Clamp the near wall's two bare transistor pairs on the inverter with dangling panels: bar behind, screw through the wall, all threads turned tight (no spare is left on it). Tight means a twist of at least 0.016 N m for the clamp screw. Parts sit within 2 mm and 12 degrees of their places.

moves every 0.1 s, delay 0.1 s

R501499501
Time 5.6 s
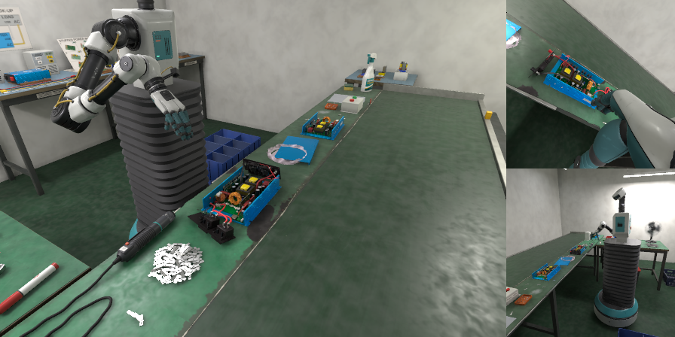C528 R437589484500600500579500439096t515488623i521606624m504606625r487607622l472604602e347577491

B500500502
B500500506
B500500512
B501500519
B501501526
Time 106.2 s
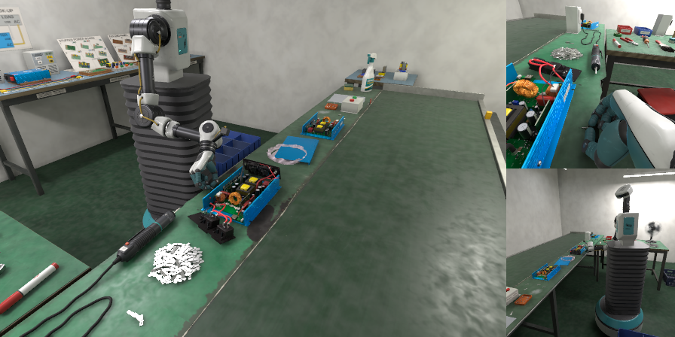C528 R463637468537584460435493425000t517538606i519555608m507543574r490540566l478539559e393597547

Rt500498500i500499499
Rt500501499i500497498m500500498r500500499l501500499
Rt500501498i501497497m500500497r500500497l501500497
Rt500503498i501497498m500500497
Rt500502499m500500497r500500497l500500498
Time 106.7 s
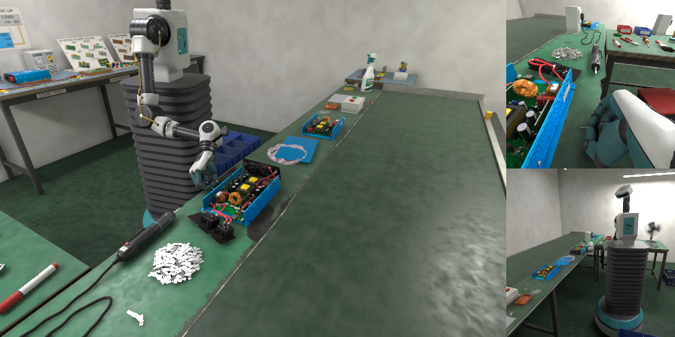C528 R463638468537584460435493425000t518538606i519553608m507544572r490540565l479539558e392597547

Ri500498499m500500497r500500497l500501498
Rr500501498
hold
hold
R500498501502500502500
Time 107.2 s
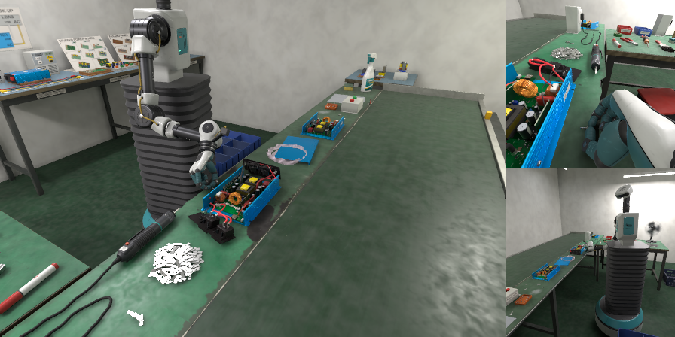C528 R463638468537584460435493425000t518538606i519553608m507544569r490541561l479540555e393597547

R500498500504500505500
R501498500506501506500
R501498500506501506500
hold
R500498501501500502500
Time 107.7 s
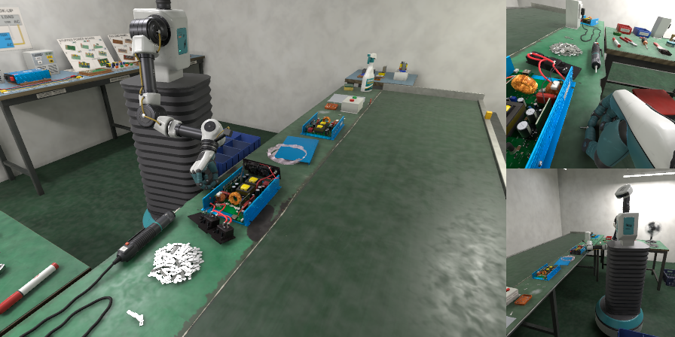C528 R463638468530589466435493425000t518538606i519553608m507544569r490541561l479540555e396596545

hold
hold
R500496501
R500493501
R502493499499500499500
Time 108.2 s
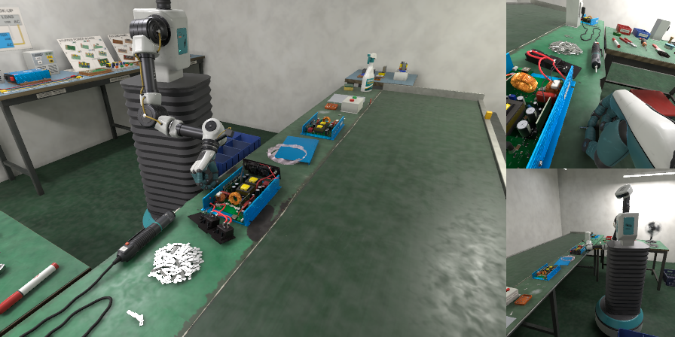C528 R463637468529590467435493425000t518538606i519553608m507544569r490541561l479540555e397596545

R505495497498500497500
R507495496498499496500
R507495497498499496500
R506495497498499496500
R506496497498500496500
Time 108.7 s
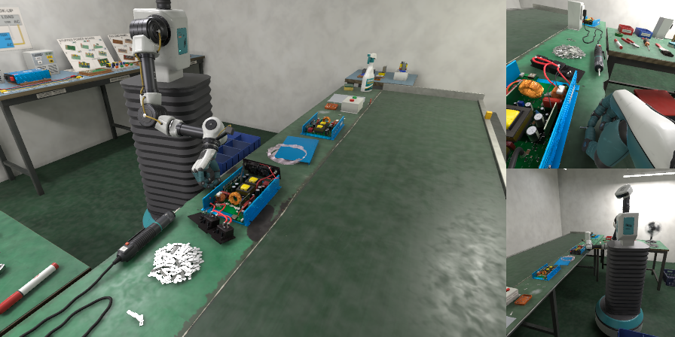C528 R466635467533588465435494424000t518538606i519553608m507544569r490541561l479540555e397596544

R506496496498500496500
R507496497498500496500
R505496498
R505497499
R504498499
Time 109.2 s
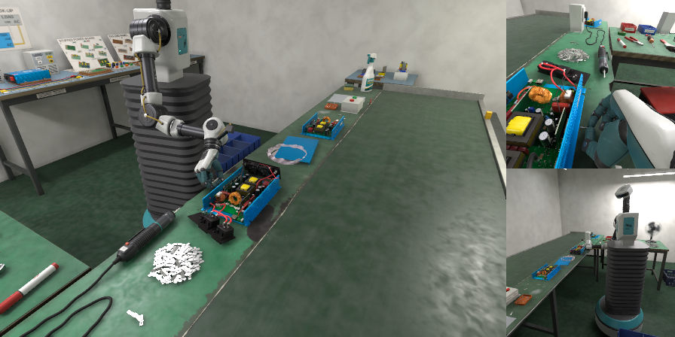C528 R469634465538584463435496424000t518538606i519553608m507544569r490541561l479540555e398596544

R504498499
R503498499
R503498499
hold
hold
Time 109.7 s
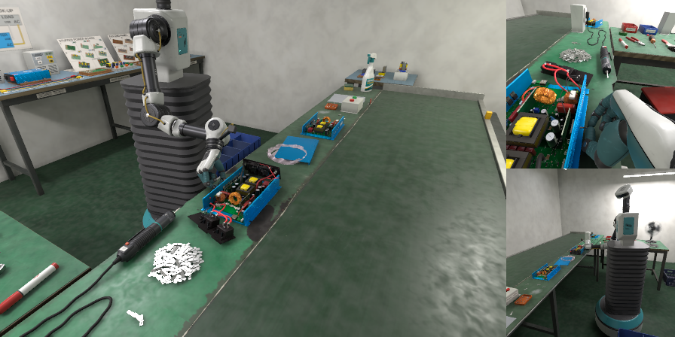C528 R471634464538584463435496424000t518538606i519553608m507544569r490541561l479540555e401595543

hold
R500499501499499500500
R500499500
hold
hold
hold
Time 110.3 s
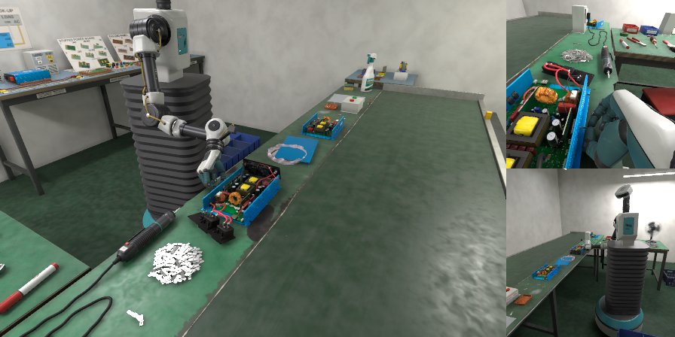C528 R471634463539584462435495424000t518538606i519553608m507544569r490541561l479540555e401595544

R500497501
R500497501500501499500
hold
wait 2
R500498501500500501500
hold
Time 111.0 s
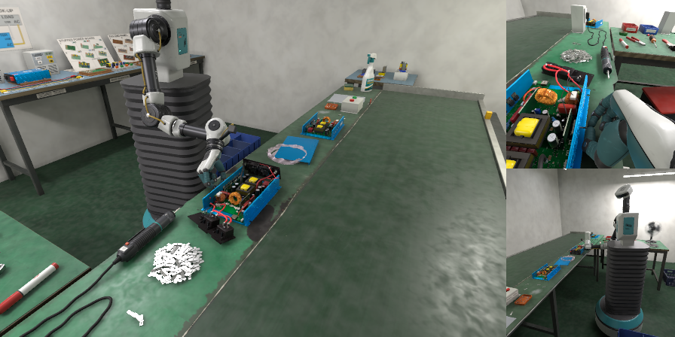C528 R472634463539584462435496424000t518538606i519553608m507544569r490541561l479540555e401595543

hold
hold
R500499501
hold
R501499500
R501498500
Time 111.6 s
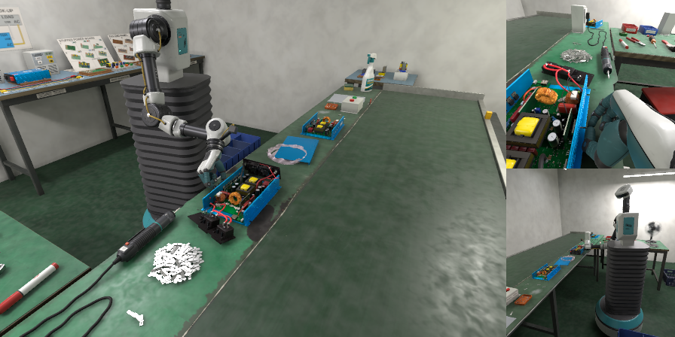C528 R472634463538584462435496424000t518538606i519553608m507544569r490541561l479540555e401595544

R501498500
R500498501
hold
hold
hold
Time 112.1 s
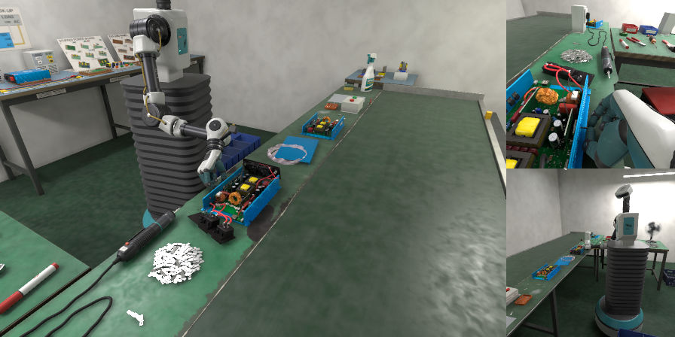C528 R472634463538584462435496424000t517538606i519553608m507544569r490541561l479540555e402595543

hold
hold
R499498501500499500500
hold
hold
R499498501
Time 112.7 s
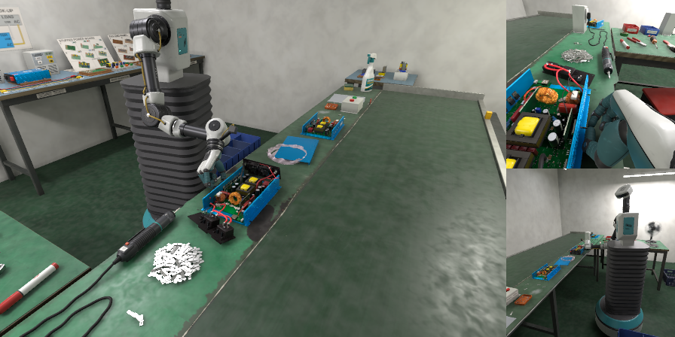C528 R472634463539584463436496424000t517538606i519553608m507544569r490541561l479540555e401595543

hold
hold
hold
hold
R501499501500501499500
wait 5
R500498500
R500498500499500501500
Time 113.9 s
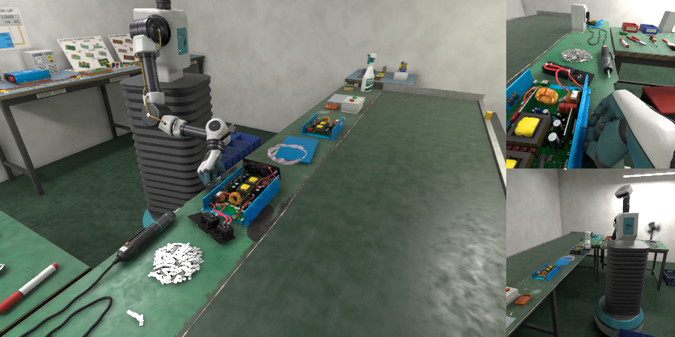C528 R472634463539584462435496424000t517538606i519553608m507544569r490541561l479540555e401595543

hold
R500498501500500500500
hold
hold
hold
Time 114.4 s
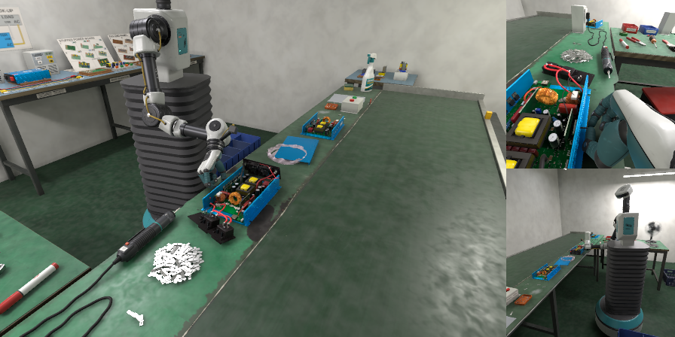C528 R472634463539584462435496424000t517538606i519553608m507544569r490541561l479540555e402595543

hold
hold
R499498501
R498499501500499500500
hold
hold
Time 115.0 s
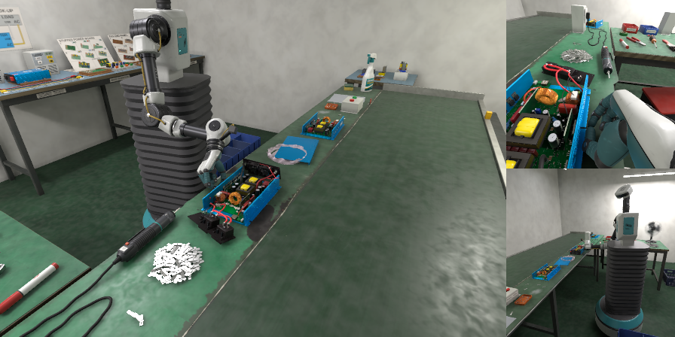C528 R472634463539584462435496424000t517538606i519553608m507544569r490541561l479540555e401595543

hold
hold
R501498501
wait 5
R500498501500501500500
hold
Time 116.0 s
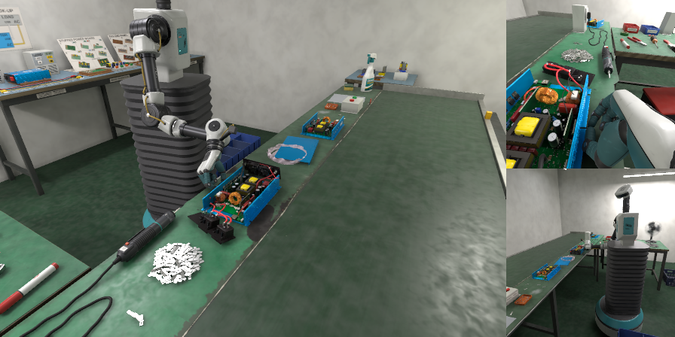C528 R472634463539584462435496424000t517538606i519553608m507544569r490541561l479540555e401595543

hold
R500499500
hold
R500498501
hold
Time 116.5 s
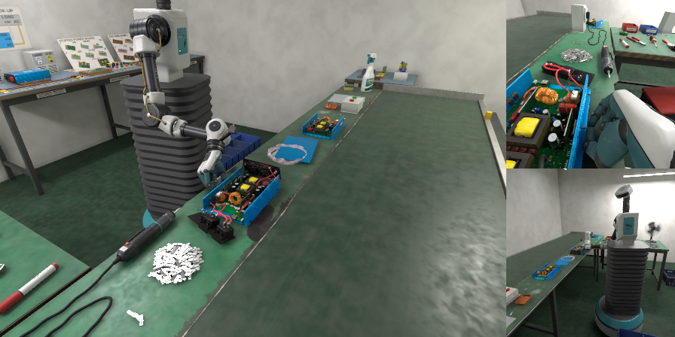C528 R472634463539584462435496424000t517538606i519553608m507544569r490541561l479540555e402595543

hold
hold
Rt501501500i501497498
hold
hold
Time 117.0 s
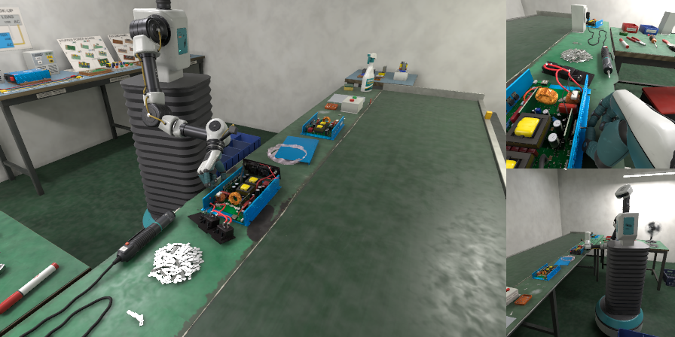C528 R472634463539584462435496424000t517538606i519553608m507544569r490541561l479540555e402595543

R499498501
R498498501
hold
R498498502
R495498504
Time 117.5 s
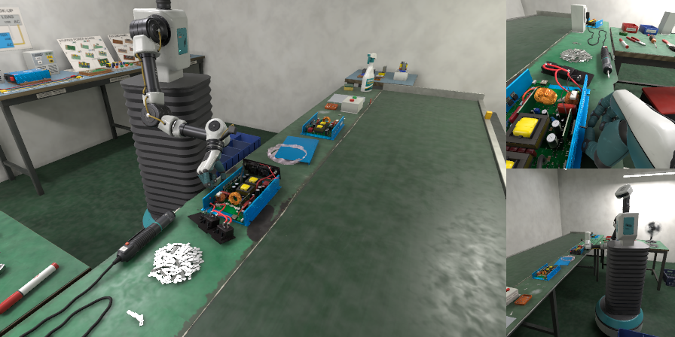C528 R471634463539584462435496424000t518538607i520553607m507544569r490541561l479540555e401595543

R491498506
R488498507
R488498507
R488498507
R489498507
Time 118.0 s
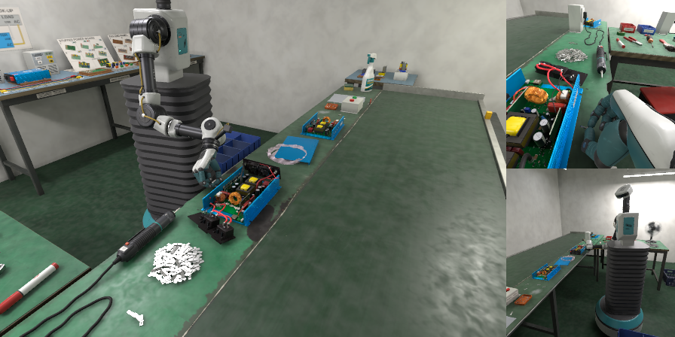C528 R467634466539584462435496424000t518537607i520553607m507544569r490541561l479540555e396596544

R492498505t500503499i500499500
hold
R500499501
hold
hold
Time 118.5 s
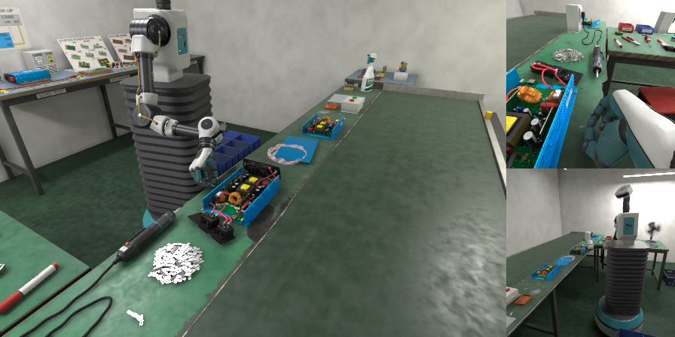C528 R464634467539584462435496424000t518538607i519553608m507544569r490541561l479540555e392596544

hold
R505498498499498499500
R511498495498495499500
R515497494498494498500
R514497495499495498500
R509497496
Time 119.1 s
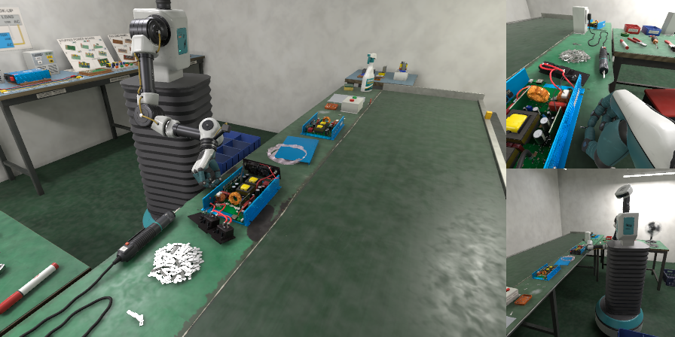C528 R468634465542583463439496421000t518538607i519553608m507544569r490541561l479540555e394596544

R505498498
hold
R502498500
R502498500
R503498500
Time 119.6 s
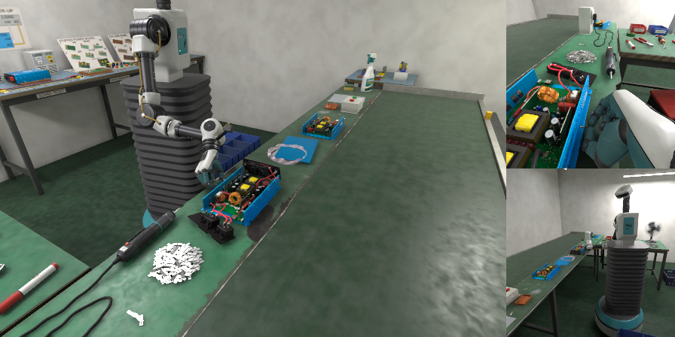C528 R471634464543582464440496420000t518538607i519553608m507544569r490541561l479540555e396595543

hold
hold
hold
R500499500
R500500500500500499500
hold
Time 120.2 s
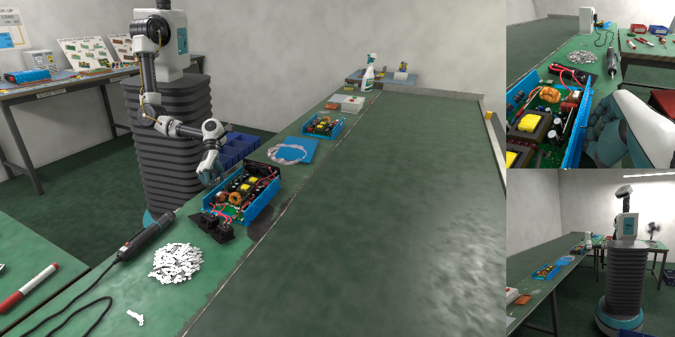C528 R472634464543582464440496420000t518538607i519553608m507544569r490541561l479540555e397595543

hold
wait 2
R499497501
Rt501503498i500498499
hold
hold
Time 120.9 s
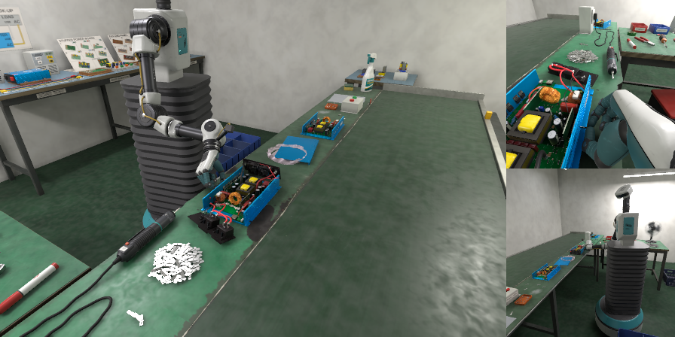C528 R472634463544582464440497420000t518538607i519553608m507544569r490541561l479540555e397595543

hold
R501498501
hold
hold
hold
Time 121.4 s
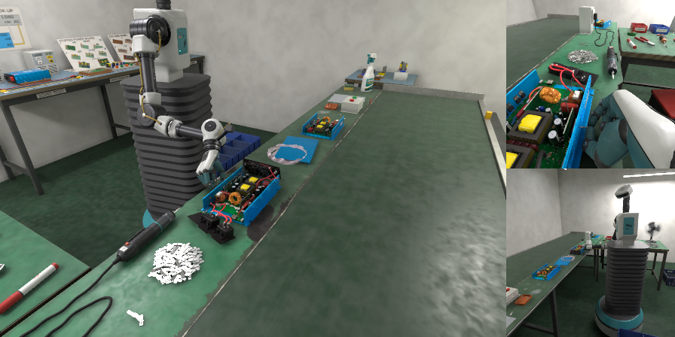C528 R472634463544582464440497420000t518539606i519553608m507544569r490541561l479540555e397595543

hold
R499499501
hold
hold
R500498501
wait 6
R500498500
hold
R501498500
hold
Rt500502499i501497498
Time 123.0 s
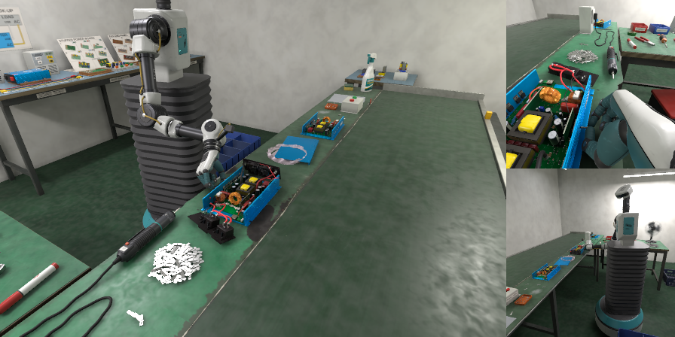C528 R472634463544582464440497420000t518539606i519553608m507544569r490541561l479540555e397595543

hold
hold
hold
R501498501
hold
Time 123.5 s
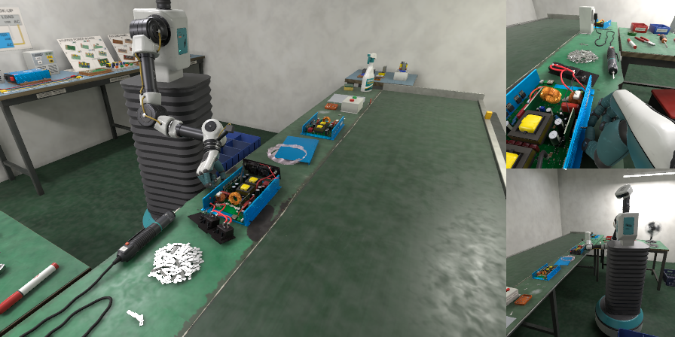C528 R472634463544582464440497420000t518539606i519553608m507544569r490541561l479540555e397595543

hold
hold
hold
hold
R500498500
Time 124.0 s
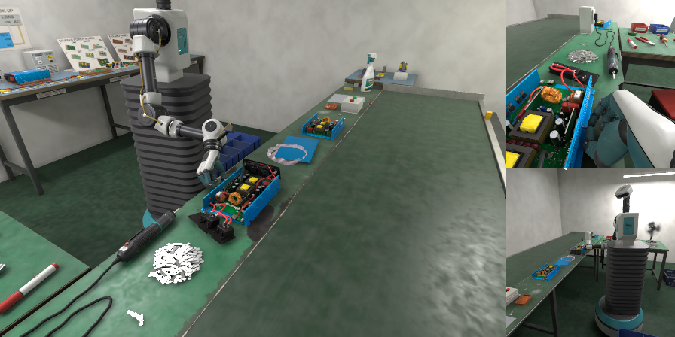C528 R473634463544582464440497420000t518539606i519553608m507544569r490541561l479540555e398595543

R501498500499500501500
hold
R501499501
R501499500
hold
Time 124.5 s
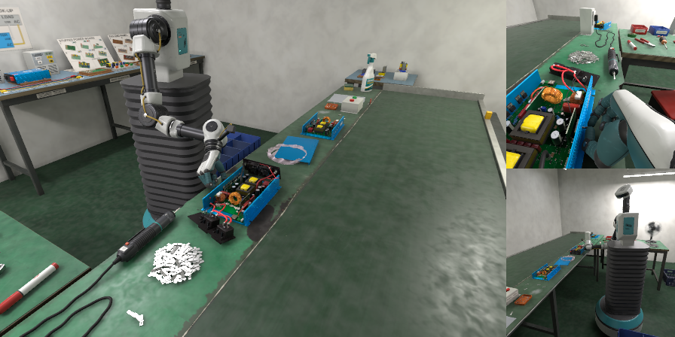C528 R473634463543582463441495420000t518539606i519553608m507544569r490541561l479540555e398595543

R501498500
hold
R500498501i500498499
hold
hold
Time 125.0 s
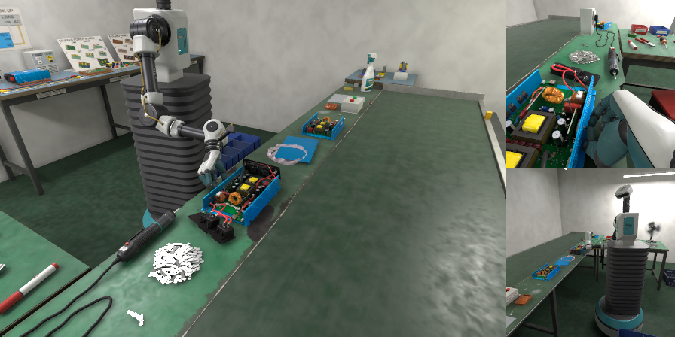C528 R473634463543582463440495420000t518538606i519552608m507544568r490541561l479540555e399595543

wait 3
Rt500502499
Rt500501500i500499500
Rt500499500i500501500
Rt500497500i500503500
Rt500495500i499506500
Rt500498500m500500503r500500502l500500502
Rt500499500m500500504l500498503
Ri500502500m500499503r500500502
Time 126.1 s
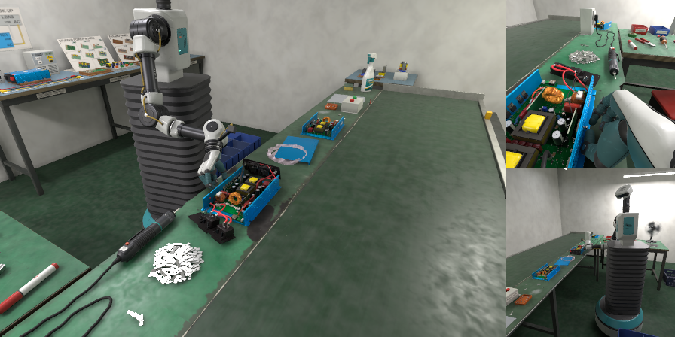C528 R473634463543582463440495420001t518535606i518558608m507543570r490541562l478540556e399595543

Ri500501500m499500502r500500502l500499502
Rm499500502r500500502l501500502
Rr500500502
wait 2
R498498501
R497497502
R496496503
R495495504
